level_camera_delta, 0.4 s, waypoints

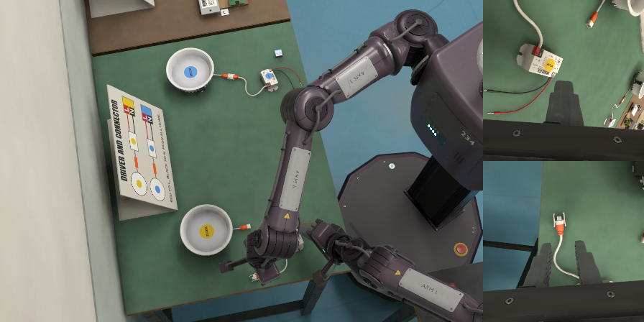R 18 1670 349, 1 100 0, -40 0 91, 27. L 129 1663 439, -53 71 47, -53 -71 47, 0. Base. Camera 1735, -2 93 35, 100 2 0

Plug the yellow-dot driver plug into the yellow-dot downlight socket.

R502545497500500500500 L488532492500499500500 B500500500
